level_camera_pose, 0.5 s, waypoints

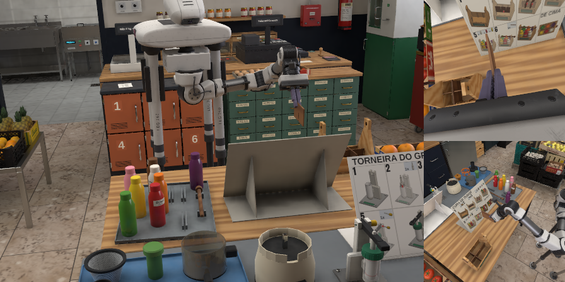R 317 484 1812, 8 80 -59, -99 0 -13, 3. Base. Camera 776, -1 33 95, 100 4 0
R579621703508580441401500487003 B500500500

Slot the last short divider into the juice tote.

R617621716508582443401500486000
